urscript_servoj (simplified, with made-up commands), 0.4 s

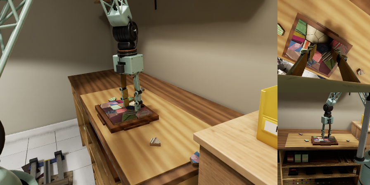R joints -39 32 119 0 30 16, 538 408 864, 0 0 -100, 38 -92 0, 67. Torso joints 35. Base. Camera 234 -412 1230, 37 87 -33, 91 -41 -7
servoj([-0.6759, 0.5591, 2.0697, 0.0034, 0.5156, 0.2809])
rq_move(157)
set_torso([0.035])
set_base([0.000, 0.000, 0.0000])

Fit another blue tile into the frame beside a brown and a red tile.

servoj([-0.6760, 0.5615, 2.0676, 0.0026, 0.5182, 0.2822])
rq_move(135)
